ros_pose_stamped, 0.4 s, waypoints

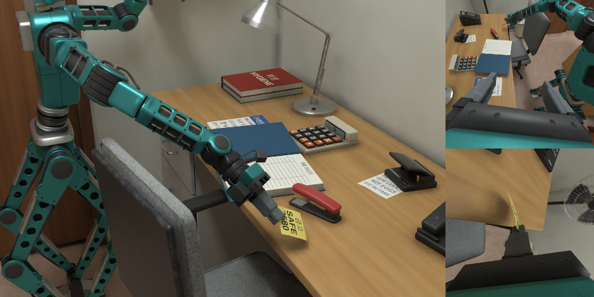R 412 -802 822, 43 -67 -61, 33 -51 79, 2. L 425 37 1170, -15 -75 -64, -96 26 -7, 94. Camera -98 -1781 1522, 33 84 -43, 93 -37 -2
right_pose: {position: {x: 0.4116, y: -0.8018, z: 0.8215}, orientation: {x: 0.859, y: 0.255, z: 0.126, w: 0.425}}
right_gripper: {position: 0.0015}
left_pose: {position: {x: 0.4249, y: 0.0367, z: 1.1701}, orientation: {x: 0.539, y: -0.727, z: 0.285, w: 0.316}}
left_gripper: {position: 0.0940}

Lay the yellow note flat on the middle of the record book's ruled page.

right_pose: {position: {x: 0.4186, y: -0.7575, z: 0.8533}, orientation: {x: 0.855, y: 0.276, z: 0.135, w: 0.418}}
right_gripper: {position: 0.0000}
left_pose: {position: {x: 0.4250, y: 0.0366, z: 1.1700}, orientation: {x: 0.539, y: -0.727, z: 0.285, w: 0.316}}
